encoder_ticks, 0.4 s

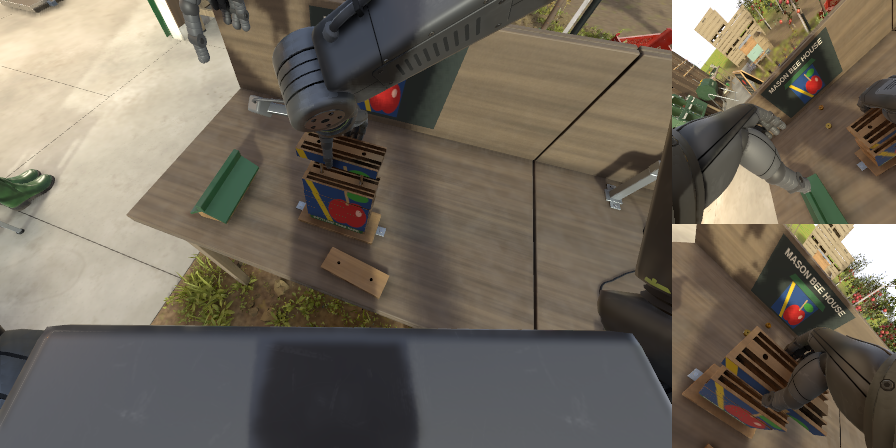R joints 132 8 -120 116 86 -72 122, 446 6 243, 0 0 -100, 95 -32 0, 52, tips 13 6 105, 17 70 105, 4 71 105, -11 70 102, -23 70 92. L joints 141 50 -114 112 103 -65 39, 484 153 401, 0 0 -100, -93 37 0, 73, tips 13 4 104, 18 -82 106, 4 -82 106, -10 -82 102, -23 -82 88. Torso joints 715. Base. Camera 119 2 566, 47 0 -88, 1 -100 0
3548,2135,686,3370,3028,1230,3441,52,13,6,105,17,70,105,4,71,105,-11,70,102,-23,70,92,3655,2612,753,3318,3217,1309,2494,73,13,4,104,18,-82,106,4,-82,106,-10,-82,102,-23,-82,88,715,0,0,2048

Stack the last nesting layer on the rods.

3533,2128,676,3376,3008,1235,3460,37,13,37,99,17,54,103,3,61,103,-11,66,102,-23,68,92,3655,2612,753,3318,3217,1309,2494,73,13,4,104,18,-82,106,4,-82,106,-10,-82,102,-23,-83,88,715,0,0,2048
